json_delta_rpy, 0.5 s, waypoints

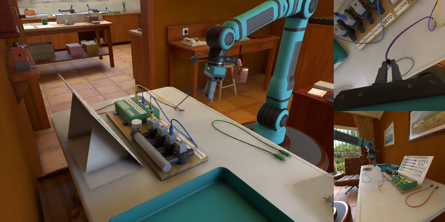R 577 202 180, 15 9 -98, -14 -98 -11, 12. Camera 980 999 558, -24 -86 -46, -96 27 -1

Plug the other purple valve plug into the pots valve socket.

{"arm": {"position": {"x": 110.2, "y": 151.2, "z": -21.6}, "rotation": {"roll": -12.1, "pitch": -35.5, "yaw": 15.2}, "grip": 0.00}}
